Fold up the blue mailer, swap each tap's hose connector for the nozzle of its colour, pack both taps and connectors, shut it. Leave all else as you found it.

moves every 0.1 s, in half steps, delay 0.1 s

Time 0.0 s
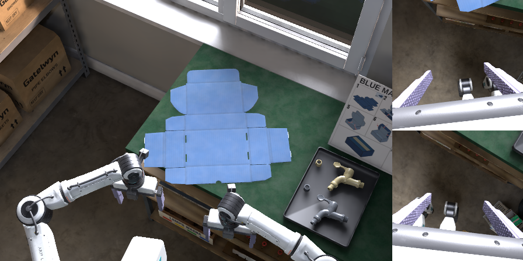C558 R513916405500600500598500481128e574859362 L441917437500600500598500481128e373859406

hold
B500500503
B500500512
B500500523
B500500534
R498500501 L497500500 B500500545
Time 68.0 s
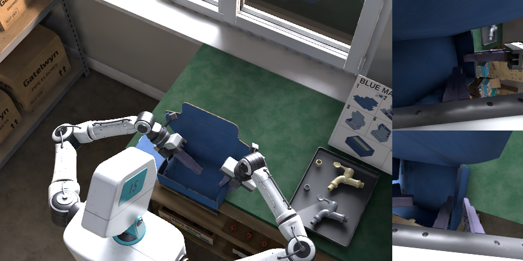C558 R511942464475596513584528454021e562888391 L487929474568563463555422470000e368911497

R505514496486500473496 L461492511498500494500
R506510498485500472500 L458494513498500494500
R508506497486500473494 L453496514496500495500
R505502496493500483500 L447498516496500495500
R502502499499500496496 L441498518498498494500
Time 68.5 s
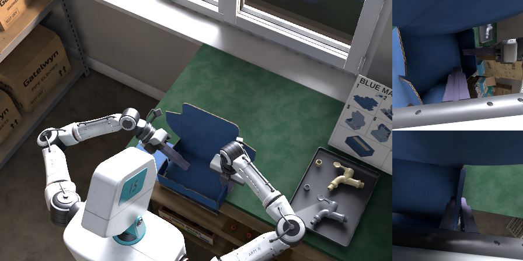C558 R513944463500600500588500452012e556883402 L475927478572558462551419472000e354911492

R500502500500500500500 L434498521498498494500
R500502500500500500495 L426500521498498494500
R500502500500500500495 L425500522498498494500
R500502500500500500495 L426498524500496493500
L427500525500496493500
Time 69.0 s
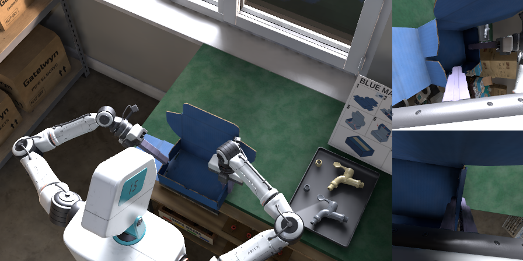C558 R513944463500600500588500452009e556883402 L457927483576553463547415475000e338908483

L426506527499496496500
L425510529500494497500
L425512529502494496500
L429518529502496496500
L434522528500496497500
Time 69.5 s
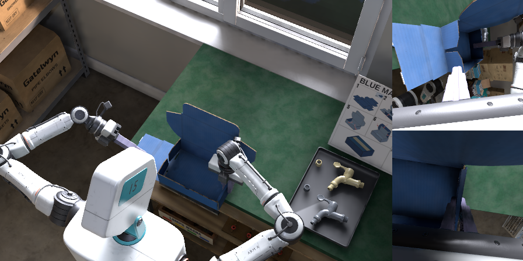C558 R513944463500600500588500452009e556883402 L436928491581549468543413476000e321896468

L442524525500494497500
L449526522502494496500
L458538520
L464554519500498500500
L469570515
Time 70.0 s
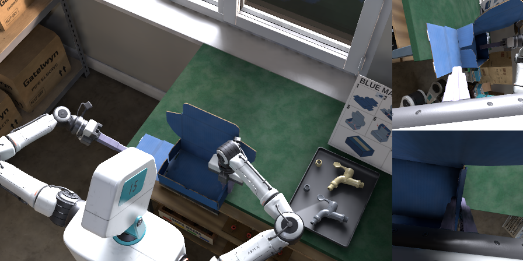C558 R513944463500600500588500452009e556883402 L421936498584547472541412477000e317886461

L471576514
L478570511
L492558506501498502500
L525540487
L557524469
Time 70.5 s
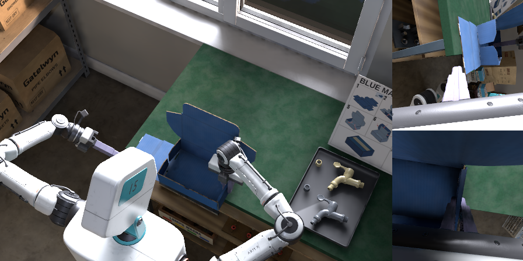C558 R513944463500600500588500452009e556883402 L415955501584547473542412478000e319892464

L567510464
L563498467
L536496479
L515496489
hold
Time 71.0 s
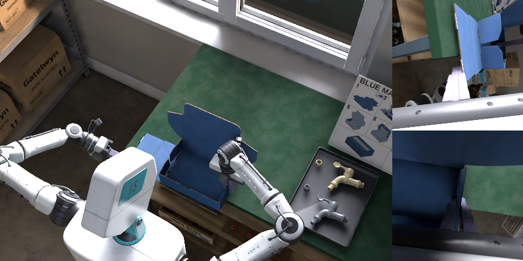C558 R514944463501600500588499452009e556883402 L428957494584547474542412477000e320895466

hold
L527494483
L541484475
L540454474
L535434477497504500522
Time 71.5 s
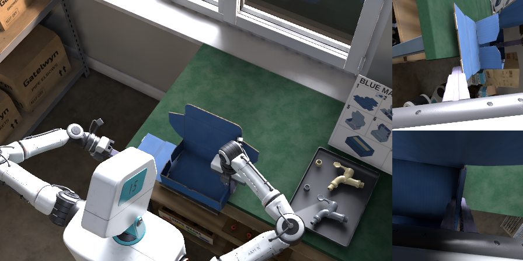C558 R516944463502600500588498452009e557883401 L430955493584547475542412477000e320895466

L539438486500504503500
L553444491498506504540
R476504508 L575456498495510504540e540556552
L588474503492512503540e567574572
L587484504495512506529
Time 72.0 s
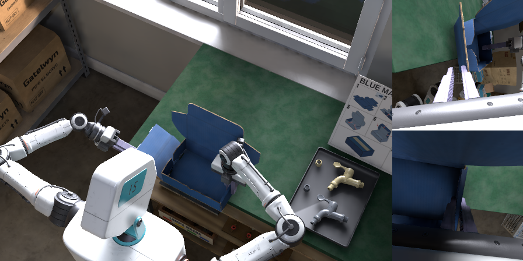C558 R516944462501600499587499450009e557883401 L439937492582549471543413476029e323898469

L576478497496510508517
L581478486497510510500
R496502501499496498495 L575480488499508508500
R496502501500496500495 L543484494
R494502499500496500495 L516496498
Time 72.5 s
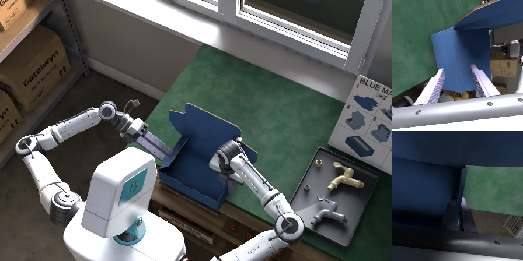C558 R514944463500600500587500451009e556883402 L460932491574554460547416474064e344910486

hold
hold
hold
hold
hold
L503506498505500514500
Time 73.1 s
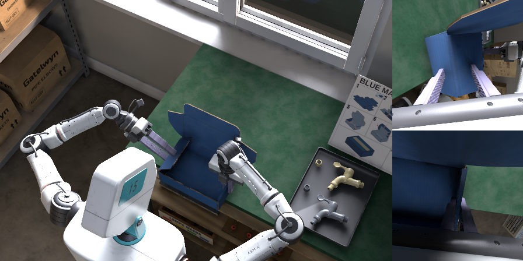C558 R514944463501600500587499451009e556883402 L462931491574553460547415474064e345910487

L508508497513500528500
L509510496517500530500
L508510497517500530497
L503512498517500530500
L503512498518498532500
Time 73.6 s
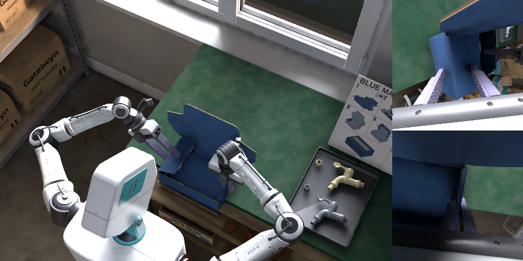C558 R513944463501600500588499452009e556883402 L464933490559574467565432464064e354906493

L502510499516498533500e554468523
L500510500515500531496e557466521
L500512500517500530500e554468517
Re498496501 L500514500517500530497
L500516500515500531500
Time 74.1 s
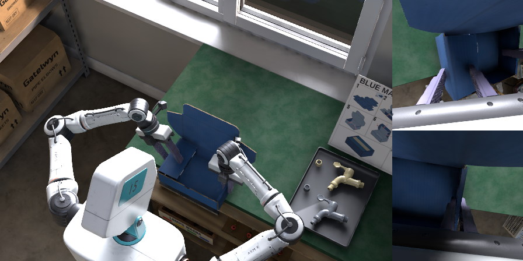C558 R513944463500600500588500452009e556883402 L465936489533593482582463456055e371896499

L498518501515500531496
L497520502517500530500
L495520504515500528481
L490520507513500525500
L489520508511500519490
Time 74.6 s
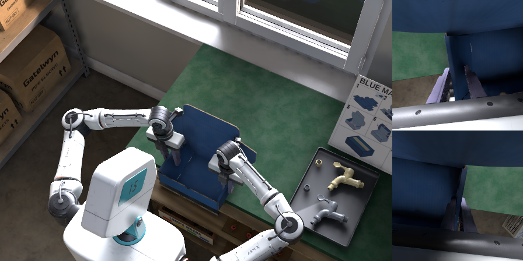C558 R514944463501600500588499452009e556882402 L463940490505600497588494453033e387890500

L486516508507500513500
L487508507502500503490
L487504507
L492502506500500500490
L495504504501500502490
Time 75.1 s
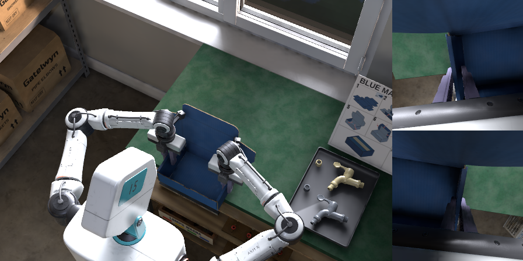C558 R513944463500600500588500452009e556882402 L461941491501600500588499452019e388890500

L497504502500498503490
hold
hold
hold
hold
R503502500499500498519
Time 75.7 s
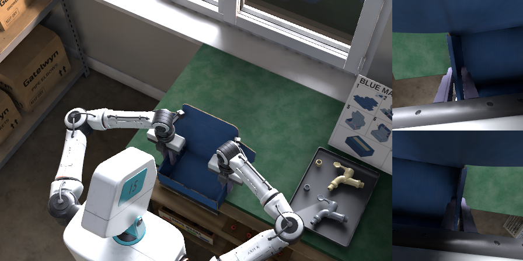C558 R513944463500600500588500452009e556882402 L461941491501600499588499452018e387890500

hold
hold
hold
hold
hold
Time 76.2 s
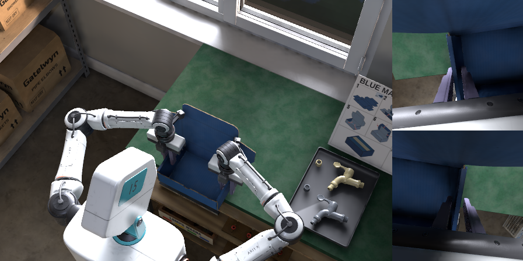C558 R513945463500600500588500452028e556882402 L461941491501600499588499452018e387890500

R500484500501498504500
R497458500505498511500
R497440500508500514500
R497436500509500516500
R491450504510500520491
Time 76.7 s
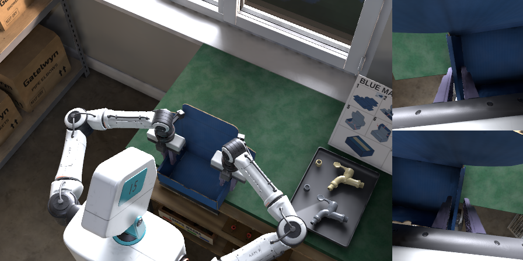C558 R513935463492600504588509453028e558881399 L461941491501600499588498452018e387890500

R481476508514500527500
R469494515515500531482
R461498521516500533500e512524476
R452496525518500532490
R447496526518500532500
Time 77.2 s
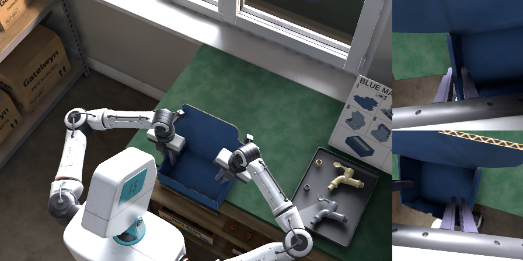C558 R503929468464591520580541457000e562886390 L461941491501600499588498452018e387890500

R444498528515500531500
R445502530514500527500
R442508532514500522500
R436514534512500523500
R435518537512500523500
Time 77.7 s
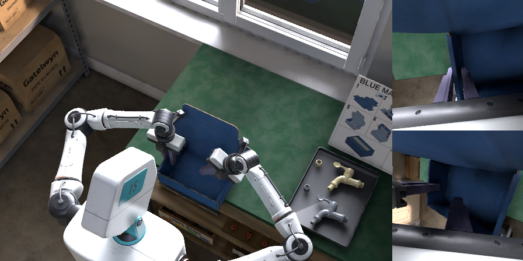C558 R489930475444578530568563463000e562893391 L461941491501600499588498452018e387890500

R437522536514500522500e492536513
R440532533511500519500
R443548531505502511500 L498502501
R447556529502502506500 L498502501501498504510
R456552524502500503500 L500500500501498504503
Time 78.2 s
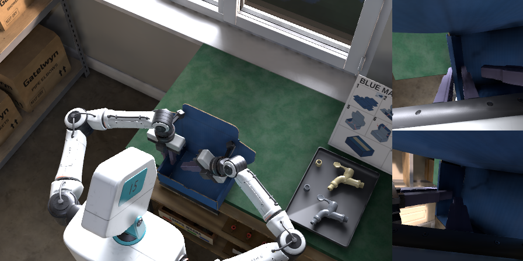C558 R472939485433565536557576469000e558904397 L461941491501600499588498452018e387890500

R467540519502500503500 L502500499498498497505
R478520514 L503500498491498484500
R486508508 L503498498485500476500
R489504505501500502500 L503496498485500472500
R489504505 L503496498483500470503
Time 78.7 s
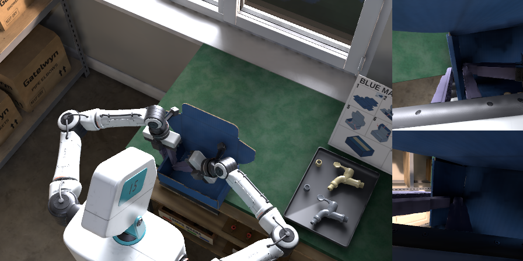C558 R465947489431563536555578470000e554909403 L461941491514599492587484453024e381893500

R487504507501500502500 L505496496483502470500
R487504507 L505496496482500468500
R485504506 L506496495481500467500
R483502507501500502500 L505496494481502467504
R483502507 L507494493481502464500
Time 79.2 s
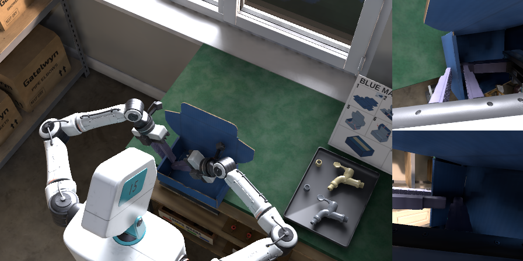C558 R463947490431562537554579470000e553910404 L461939492544587476576450459034e360902496

R483500507 L505496494481500464500e441522473
R481498508 L505496494480500465500
R481498508 L507494493480502465504
R483496507501500502500 L509494491480502465500
R485496506 L509496491481502467500
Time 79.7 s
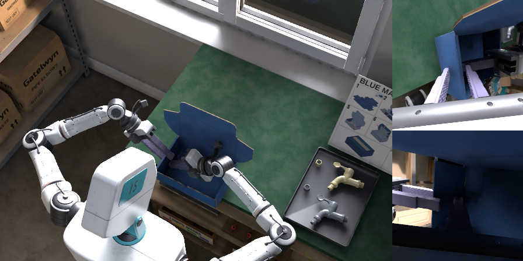C558 R461946491431562537554579470000e552910405 L460938492567564464556423470039e346908488

R486496505502500503500 L510494490481502467500
R490498503 L511498492486500473500
R491500501 L511508492491500484500
R491502501 L515522489
R491506501 L518532487
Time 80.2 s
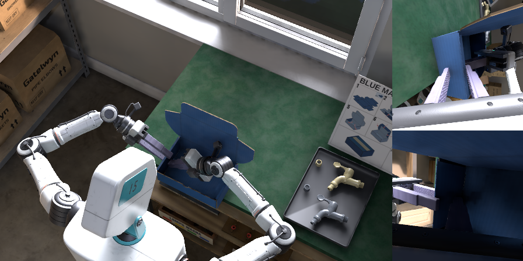C558 R461946491430561538553579470000e552911405 L460938492578548458542412477041e342913485

R490508503 L519540486
R490508503 L520546483498502501496
R491508501 L520548483
hold
hold
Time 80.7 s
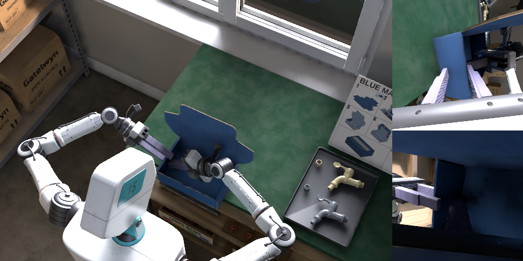C558 R461947491430560539553580471000e552911405 L461939492578546459540411477046e342914484

hold
hold
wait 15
R515498487498498497500e508484494 L511508487499500506506
R538488475495498494500e522472476 L506480491501502512500
R546474474495500494500 L501478494510502520500
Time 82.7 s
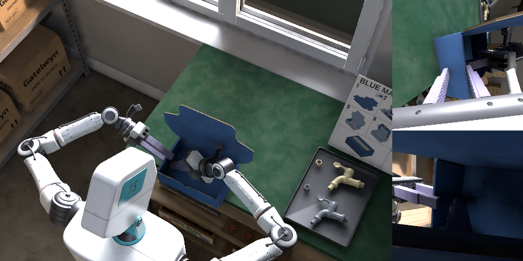C558 R465946488431563537555578470000e555909402 L461938491576550458544413476042e343912486

R538464480496500495500 L502488499515500528500
R530464483496498495500 L502504499518500532497
R527466486 L506506498519500533496
R525468487498500497500 L504506499519500533500
R527472486496500495500 L502508499519500533500e550464528
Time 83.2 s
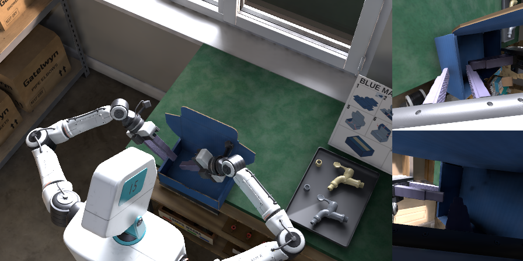C558 R473937484434566536558575469000e558904398 L462937491559574468565432465042e351907491

R530478483496500491500 L500510500515500531492e549470524
R535482480495500489500 L500510500515500528491e548478519
R539484479493500487500 L498512501515500528500e547476518
R541486478492500489500 L497514502515500528496
R541488478492500489500 L497516502514500527500
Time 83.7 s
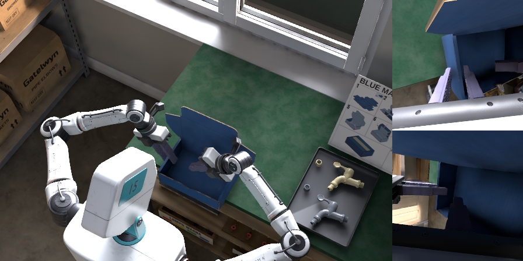C558 R482931479440573532564568465000e561897394 L462940491535592481581460456025e365899498

R542488477492500486500 L496516501514500527496
R542492477492500486500 L494516502515500528500
R544494478493500487500 L495514504515500528496
R540496481493498487500e503478488 L495510504515500528500e532492504
R536498481492500486510e500484497 L494506505515500524495e550480501
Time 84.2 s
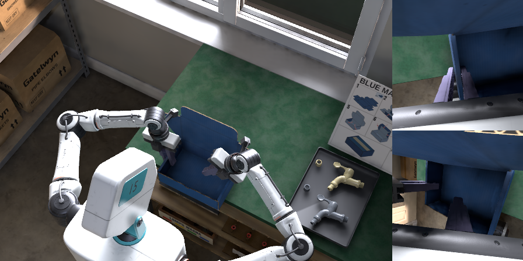C558 R495928472451583527573556461000e562890390 L460944492507600496588492453017e382893500

R538502480489500481509e498474501 L497504502509500516500
R540506481486500478515e496470505 L500502500502500506497
R539504482487500475500
R542506482486500473513 L498500501500500500497
R537504483486500473500
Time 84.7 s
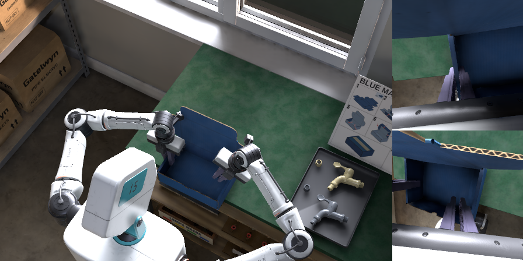C558 R506929467470594516582535455022e561884391 L460944492500600500588500452009e386891500

R533504484486500473508 L500500500500500500495
R528502487486500473500
R520508490487500475496
R509532496489500481500
R504556499491500484492
